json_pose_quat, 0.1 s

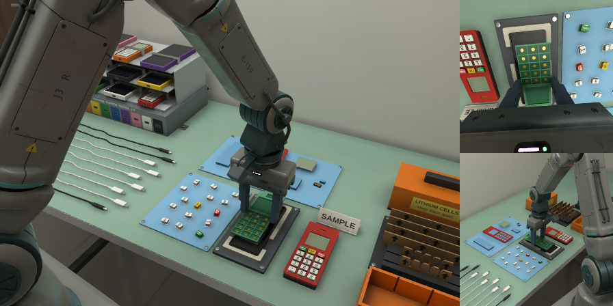R 475 -137 40, 0 1 -100, -12 99 1, 53. Base. Camera -50 -434 588, 67 47 -57, 58 -82 0
{"arm": {"position": [0.475, -0.137, 0.040], "rotation": [0.002, 0.062, -0.998, -0.003], "gripper": 0.053}, "base": [0.000, 0.000, 0.000]}

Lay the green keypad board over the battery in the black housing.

{"arm": {"position": [0.472, -0.140, 0.036], "rotation": [0.003, 0.062, -0.998, -0.002], "gripper": 0.050}}
